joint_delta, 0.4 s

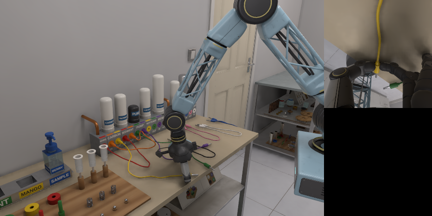R joints -21 37 -2 117 -7 37 84, 564 146 804, -15 -15 -98, 52 -85 6, 7, tips 0 -18 156, 30 118 162, 0 13 159, -30 114 165. Torso joints 455. Base. Camera 244 987 1415, 43 -84 -33, -89 -46 0

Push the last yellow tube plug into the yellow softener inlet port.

R509476504499496521476493t500522487i500492506m500466475r500487508 B500500500
